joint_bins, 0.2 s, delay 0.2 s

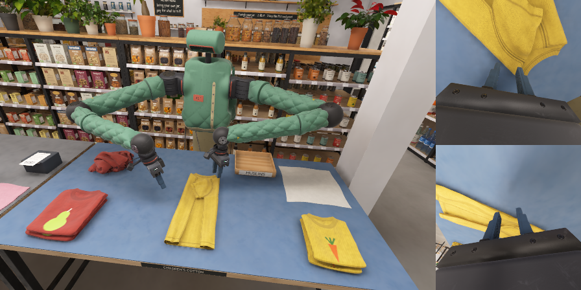R joints 76 47 -84 113 -94 73 -64, 710 -115 94, 2 30 -95, -79 -58 -20, 33. L joints 92 48 -105 129 81 -74 29, 578 123 83, 1 -7 -100, -80 -60 3, 33. Torso joints 647. Base. Camera 1408 174 711, -87 -6 -49, -9 99 5

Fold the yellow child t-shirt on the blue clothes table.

126 129 126 141 121 129 165 76 126 130 127 131 125 132 109 77 128 128 128 128
